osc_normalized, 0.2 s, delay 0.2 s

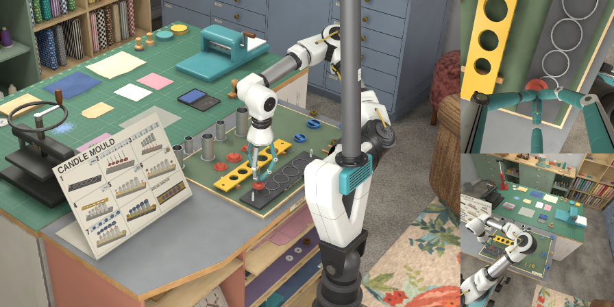R 376 -58 937, 1 0 -100, -98 18 -1, 0, tips 0 -7 199, 6 3 199, -5 2 199. Base. Camera -770 1438 2275, 54 -64 -55, -76 -65 1

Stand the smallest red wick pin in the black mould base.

[0.000, 0.000, 0.000, 0.000, 0.000, 0.000, 1.00, 0.000, 0.000, 0.000, 0.000, 0.000, 0.000, 0.000, 0.000, 0.000, 0.000, 0.000, 0.000]
